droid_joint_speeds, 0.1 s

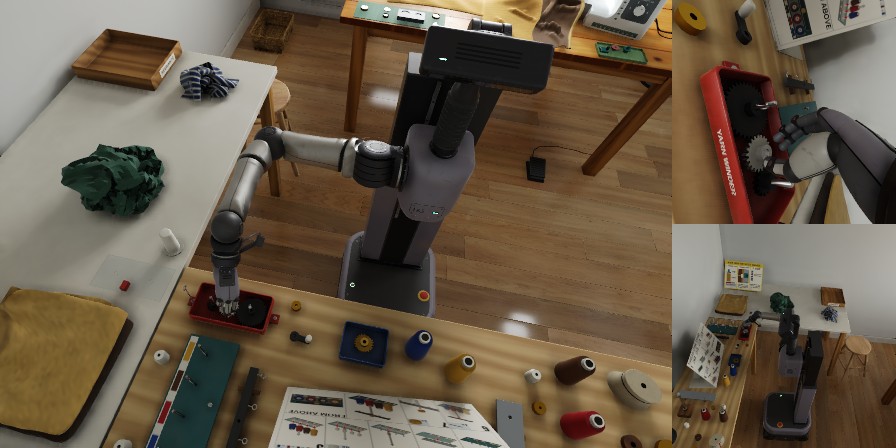R joints 108 104 77 104 -91 -54 -28, 432 -462 818, 13 -25 -96, 92 38 3, 20, tips 13 23 104, 19 56 104, 6 54 105, -8 36 48. Torso joints 610. Base. Camera 761 -202 1728, -55 -3 -83, -14 99 6

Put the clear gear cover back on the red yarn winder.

[0.09, 0.11, 0.18, 0.07, -0.25, -0.06, 0.73, 0.75, 0.000, 0.000, 0.000, 0.010, -0.003, 0.010, 0.000, 0.000, 0.000, 0.000, 0.000, 0.000, 0.000, 0.000, 0.000, 0.00]
